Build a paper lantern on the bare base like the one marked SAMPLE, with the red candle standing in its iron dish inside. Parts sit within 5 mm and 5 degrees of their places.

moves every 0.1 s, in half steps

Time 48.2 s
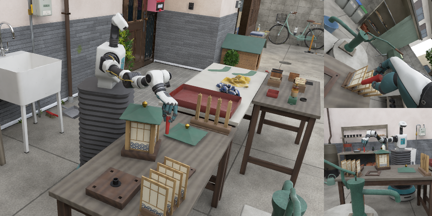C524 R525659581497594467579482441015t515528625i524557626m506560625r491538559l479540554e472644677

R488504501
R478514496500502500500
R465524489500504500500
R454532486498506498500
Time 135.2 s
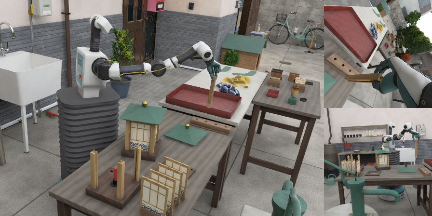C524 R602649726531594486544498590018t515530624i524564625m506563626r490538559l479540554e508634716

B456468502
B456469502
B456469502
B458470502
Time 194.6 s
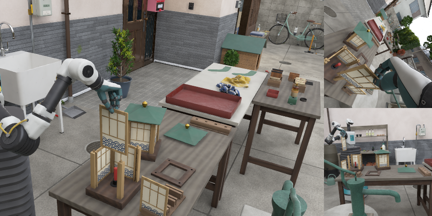C524 R464624523533594493543492590000t515538624i523553624m506553626r490538559l479539554e392636476

hold
hold
R499496506
R493498513
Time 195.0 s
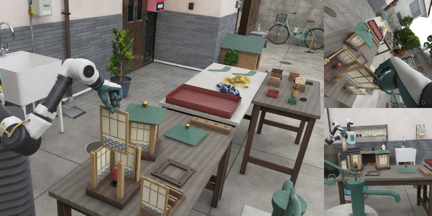C524 R465624525533594493543492590000t515538624i523553624m506553626r490538559l479539554e393637477

R488502525
R482506544
R476512559
R468522565
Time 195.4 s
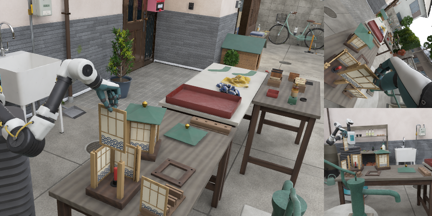C524 R461626532533594493543492590000t515538624i523553624m506553626r490538559l479539554e395641482

R466532564
R472540547
R483544532
R492538517
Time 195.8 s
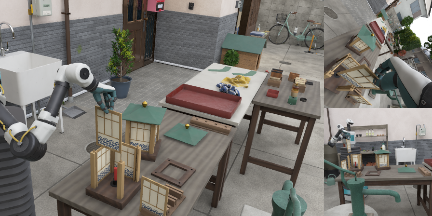C524 R456635542533594493543492590000t515538624i523553624m506553626r490538559l479539554e394649484

R497528508
R498512502
hold
hold
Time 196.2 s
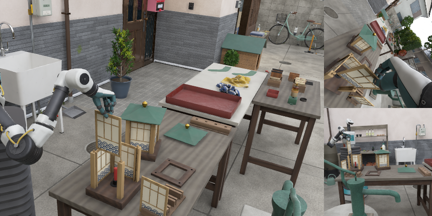C524 R456639542533594493543492590000t515538624i523553624m506553626r490538559l479539554e392650482

R498496504
hold
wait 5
R498498502
R498502500500498500500
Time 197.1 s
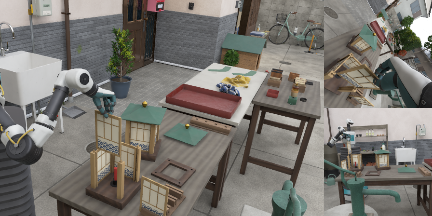C524 R456639542533594493543492590000t515538624i523553624m506553626r490538559l479539554e392650482

R496506500
R496508498500498500500
R496508500500498500500
R496508500500498500500
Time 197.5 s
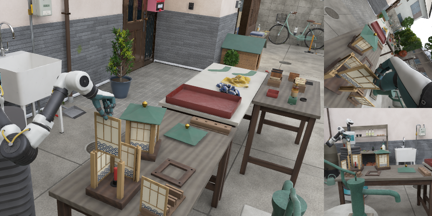C524 R456641542533594493542492591000t515538624i523553624m506553626r490538559l479539554e389647478

R496508500500498500500
R496508502500498500500
R498506502
R498506504
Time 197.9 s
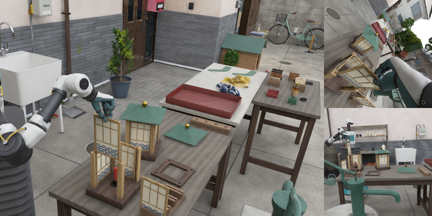C524 R455644541533594494541492591000t515538624i523553624m506553626r490538559l479539554e386644474

R500506504
R500506504
R500508504
R498504502
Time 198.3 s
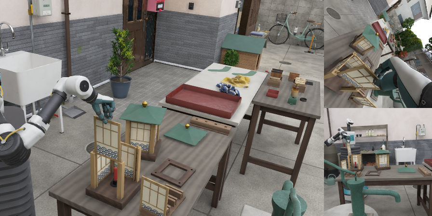C524 R455646541533594494541492591000t515538624i523553624m506553626r490538559l479539554e385644473

hold
hold
hold
R501512506
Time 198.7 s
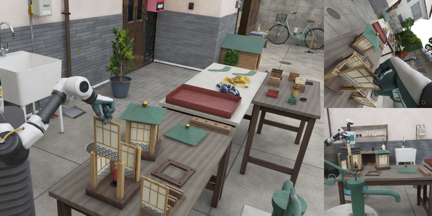C524 R455646541533594494541492591000t515538624i523553624m506553626r490538559l479539554e385643472

R501530508498500500500
R503550512496500502500
R503564512494500503500
R503576510
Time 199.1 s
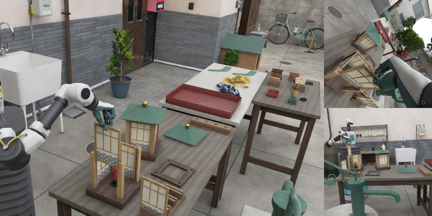C524 R456656543532594492541494591000t515538624i523553624m506553626r490538559l479539554e384652476

R501582506
R498582504
R498582502
R498582502
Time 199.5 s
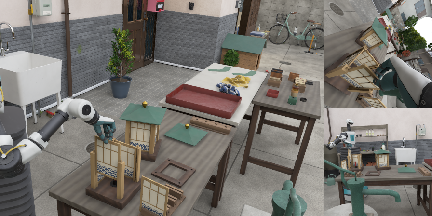C524 R456673543532594491541495591000t515538624i523553624m506553626r490538559l479539554e378661477

R498582502
R498578504
R498566502
R498550502
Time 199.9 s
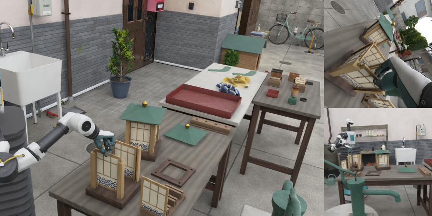C524 R456690543532594491541495591000t515538624i523553624m506553626r490538559l479539554e371671482

R498532502
R498516502
hold
hold
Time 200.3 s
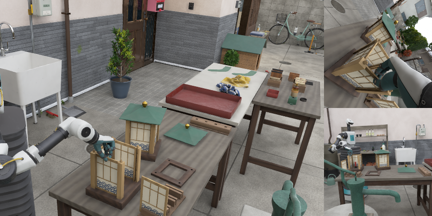C524 R456694543532594491541495591000t515538624i523553625m505553626r490538559l479539554e369674483

Rt502519493i498492497m499490495
Rt501507498i499497499m500496498
R500498502t500499500i500501500m500501500
Rt500497500i500503500m501503500
Rt500495500i500505500m500505500
Rt500493499i500509500m500510499r500501503l500500502
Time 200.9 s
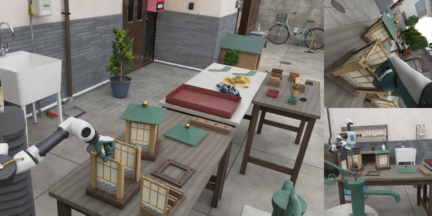C524 R456695543532594491541495591008t515534625i523557625m506557626r490538559l479539555e369674483

Rt500495500i501506501m500508500l500500503
Rt500498500m500505500r500502506l500500503
Rm500501500l500500503
hold
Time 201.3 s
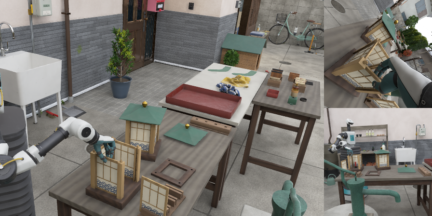C524 R456694543532594491541495591017t515530624i524562626m506563625r490540565l478539558e369674483

hold
Rr500500501
Ri500501500
hold
R498498500
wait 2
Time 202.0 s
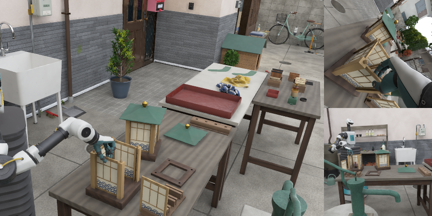C524 R456695543532594491541495591018t515530624i524563626m506563625r490540566l478539559e369674483

hold
R500484502t500495500i500505500m500505500
R500470502
R504454500t500496500
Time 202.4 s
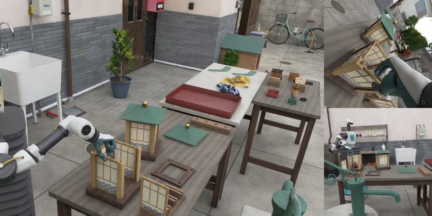C524 R456691543532594491541495591026t515526624i524567626m506567625r490540566l478539559e370672482

R512444497498500500500
R533440487496502500500
R556442476496504500500
R579454464498504498500
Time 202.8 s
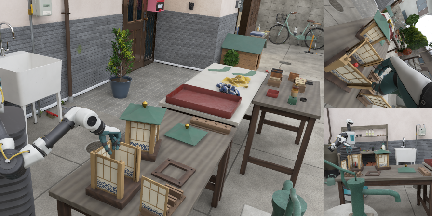C524 R464680538532594489542497591027t515526624i524568626m506568625r490540566l478539559e378667483

R594468457500504498500
R606490449502506498500
R607510445504508498500
R605524445504508498500
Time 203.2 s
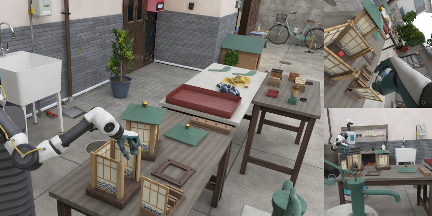C524 R486680528532594490546494589027t515526624i524568626m506568625r490540566l478539559e389665493

R601528448502506500500
R590528453500506500500
R578526458500506498500
R565522461
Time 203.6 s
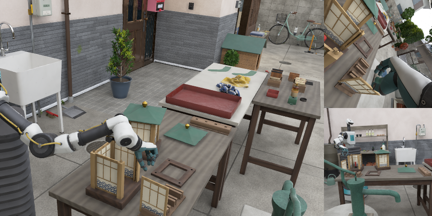C524 R505686518531595490549493587027t515526624i524568626m506568625r490540566l478539559e401659506

R551520465502504496500
R534520475
R520524482
R509526491500502498500
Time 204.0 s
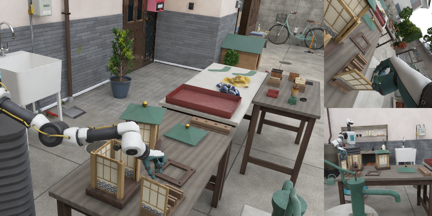C524 R512691513532594490550492586027t515526624i524568626m506568625r490540566l478539559e409649512

R502524498
R496516500
hold
hold
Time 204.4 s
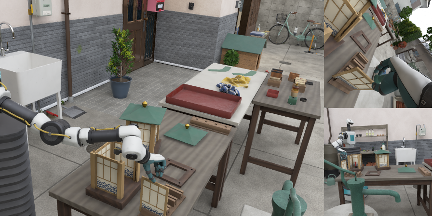C524 R513694513532594490551491586027t515526624i524568626m506568625r490540566l478539559e409647514

hold
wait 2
R492494501
R490492501
hold
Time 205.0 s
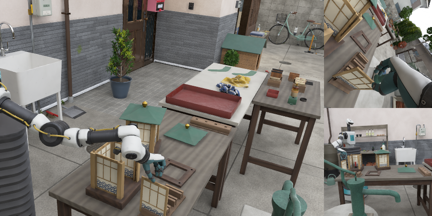C524 R512694513532594490551492586027t515526624i524568626m506568625r490540566l478539559e409649513

hold
hold
R494508501t500506500i500494500m500496500
R492518499m500495500
R490526497t500506500i500494500
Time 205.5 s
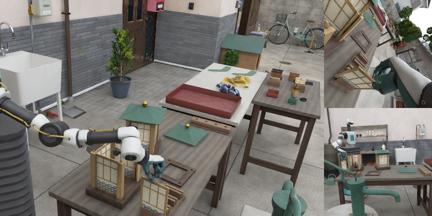C524 R512696513532594490551492586020t515530625i524564626m506565625r490540566l478539559e408649513

R492522499500502500500t500505500i499493500m500495500
R494516501t500504500i500494500m500495500
R494510503t500504500i500493500m500495500
Rt500505500i500493500m500495500
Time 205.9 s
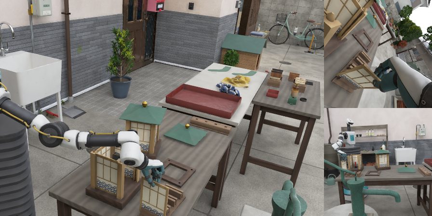C524 R511701512532594490552492585008t515535625i524557626m506559625r490540566l478539559e408650513

Rt500505500i500494499m500495500
Rt500503500i499496499m500495500
Rt500500499i499498499m500495500
R494496501t500506498i499495499m500499499
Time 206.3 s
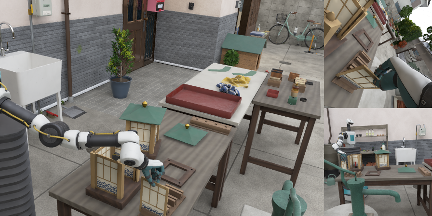C524 R511701512532594490552492585003t515536625i524553626m506554626r490540566l478539559e408650514

Rt502517494i498491497m500495497r500501498l501500499
Rt503526490i497487495m500492495r500500497l501500497
Rt503528488i496486493m499489494
Ri496485493r500500497
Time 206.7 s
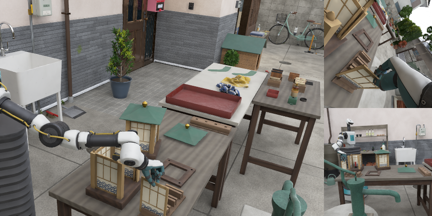C524 R511701512532594490552492585000t515538624i525553626m507554625r491540563l479539557e408650513

Rr500500497l501501498
Rl501501498
Ri493486494r500500497l500501498
hold
Ri494491497r499498498l500500498
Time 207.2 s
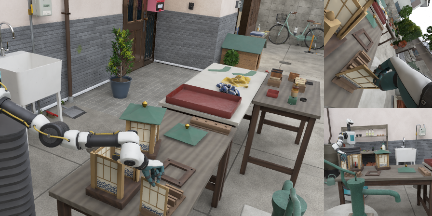C524 R511701512532594490552491585000t515538624i527552626m505553625r491540559l479540554e408650513

hold
hold
Rt503525489r500499500
hold
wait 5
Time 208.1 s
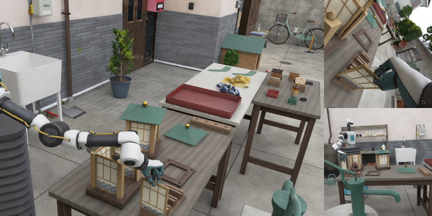C524 R511701512532594490552492585000t515539624i525554627m505554625r490538559l479540553e408650513

R494482503
R494466503
R494450501
R494440501
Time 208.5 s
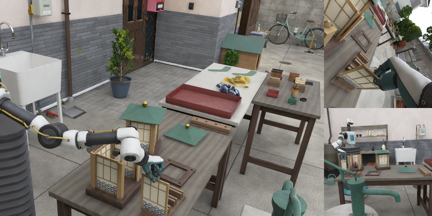C524 R511695512532594490552492585000t515539624i525554627m505554625r490538559l479540553e408650512

R496430504500504500500
R501422510500510500500
R506412521498524500500
R507402533498538500500
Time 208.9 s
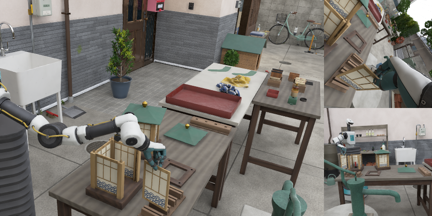C524 R513679515530594486561492579000t515539624i525554627m505554625r490538559l479540553e408650512

R505394548500550498500
R497394553500556498500
R483396556500560498500
R473394557500562500500
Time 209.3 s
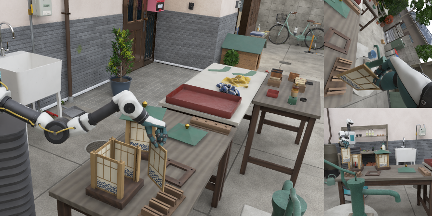C524 R511658525523594475587491549000t515539624i525554627m505554625r490538559l479540553e410651523

R463400554500560500500
R457400554500560500500
R449408557498560500500
R444414560498560500500
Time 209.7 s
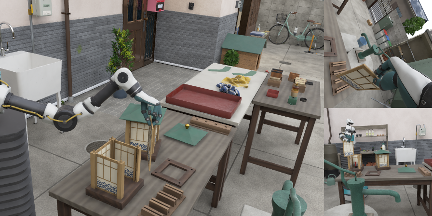C524 R502639536511594468599491508000t515539624i525554627m505554625r490538559l479540553e412646541

R436436561498558500500
R431458559498556502500
R431482553498550502500
R434498547500544502500
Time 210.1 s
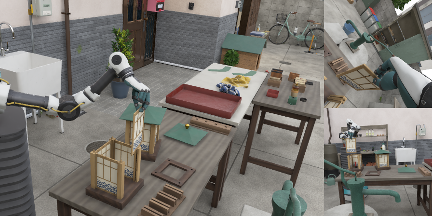C524 R488632547499594466595490471000t515539624i525554627m505554625r490538559l479540553e410642558

R445516536500534502500
R458526526498524504500
R475530514498512504500
R489528507500506502500
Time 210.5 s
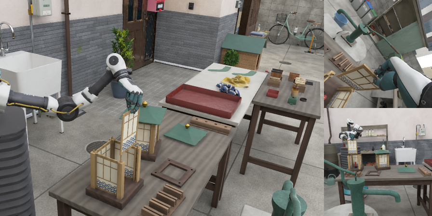C524 R481637551493594467590491457000t515539624i525554627m505554625r490538559l479540553e406646564

R496514500
hold
hold
R496496502
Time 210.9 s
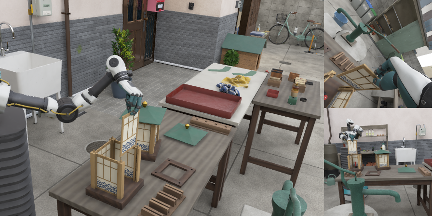C524 R481639551493594467590492456000t515539624i525554627m505554625r490538559l479540553e406647563

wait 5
R498496500
hold
hold
R498496502
hold
